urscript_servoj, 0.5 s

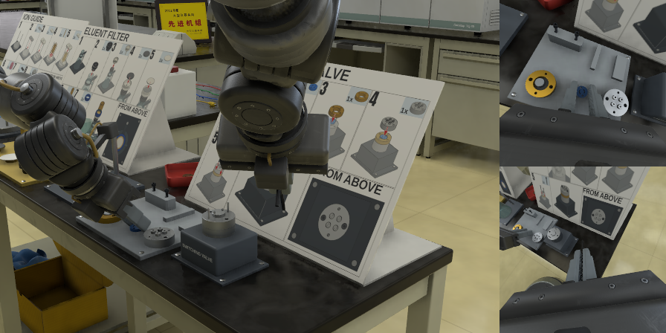R joints 81 52 -107 105 -22 -11 -96, 587 -214 178, 47 53 -71, 76 -65 0, 3. L joints 42 17 -77 92 -44 -87 -46, 533 107 24, 64 21 -74, 31 -95 0, 21. Torso joints 835. Base. Camera 194 -764 423, 51 80 -32, 84 -54 0
servoj([1.4091, 0.8997, -1.8684, 1.8382, -0.3808, -0.1869, -1.6833]) # right
rq_move(247) # right
servoj([0.7288, 0.2908, -1.3483, 1.6101, -0.7624, -1.5193, -0.7975]) # left
rq_move(206) # left
set_torso([0.835])
set_base([0.000, 0.000, 0.0000])

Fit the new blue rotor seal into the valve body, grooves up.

rq_move(255) # right
servoj([0.6568, 0.2702, -1.1510, 1.6880, -0.8503, -1.5945, -0.9187]) # left
rq_move(233) # left
set_base([0.000, 0.000, -0.0001])
